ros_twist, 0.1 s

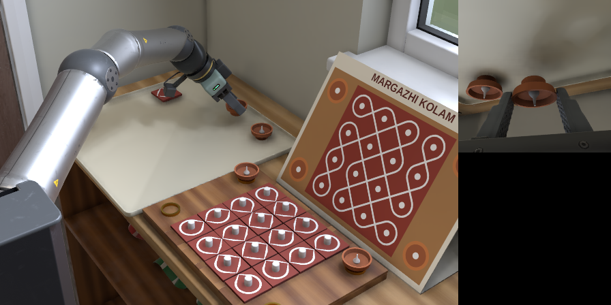R 437 -701 63, -16 -59 -79, 96 -26 0, 50. Camera -678 102 851, 68 -48 -56, -58 -82 0

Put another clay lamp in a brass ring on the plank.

twist: {linear: {x: -0.122, y: 0.183, z: 0.055}, angular: {x: 0.00, y: 0.00, z: 0.00}}
gripper: {position: 0.042}
